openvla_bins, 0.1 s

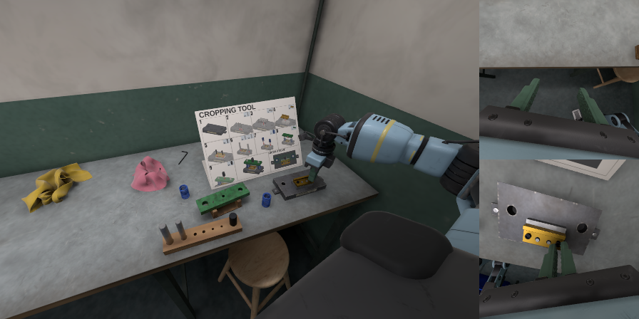R 272 65 685, 0 78 63, 69 -46 56, 8. L -469 283 287, -5 40 92, 99 -6 8, 68. Base. Head -32 39. Camera 547, 0 -78 -63

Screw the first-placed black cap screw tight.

127 128 127 128 157 151 0 128 128 128 128 128 128 157 128 128 128 128 128
